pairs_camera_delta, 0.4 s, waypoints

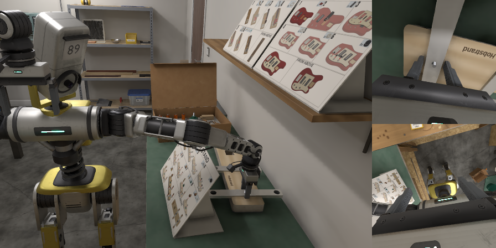R -402 -36 686, -3 91 42, -99 3 -14, 110. L 254 288 1126, -4 91 42, -5 -42 90, 47. Base. Camera 783, 4 -91 -42

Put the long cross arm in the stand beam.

R: position x=+0 y=+0 z=+0 | L: position x=+0 y=-31 z=-4 rotation rx=+0.1 ry=+0.1 rz=-0.8 grip=+1
